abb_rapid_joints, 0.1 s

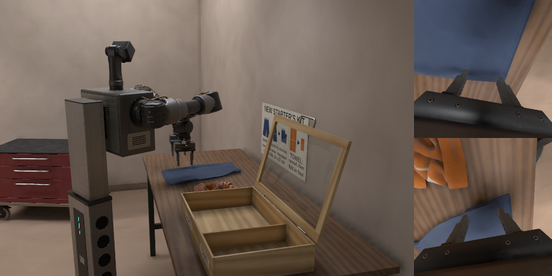R joints 93 -3 -109 93 -71 2 126, 461 12 128, 0 1 -100, -87 50 0, 64. L joints 93 22 -111 85 -71 5 33, 569 198 129, 0 1 -100, -87 50 0, 64. Torso joints 792. Base. Camera -830 -1543 717, 67 71 -22, 73 -69 -1
T_ROB_R: MoveAbsJ [93.0,-3.1,-108.5,92.7,-71.0,2.2,125.6], vmax, fine, tool0;
T_ROB_R: g_MoveTo 64.1;
T_ROB_L: MoveAbsJ [93.4,21.8,-110.7,85.1,-71.1,4.7,33.5], vmax, fine, tool0;
T_ROB_L: g_MoveTo 64.2;
Set_torso [792.1];
Set_base [0.0,0.0,0.0];

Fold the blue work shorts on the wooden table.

T_ROB_R: MoveAbsJ [92.8,-3.4,-108.8,91.3,-70.8,2.6,124.6], vmax, fine, tool0;
T_ROB_L: MoveAbsJ [93.1,21.6,-111.0,83.7,-70.9,5.1,32.5], vmax, fine, tool0;
Set_base [8.9,0.0,-0.1];
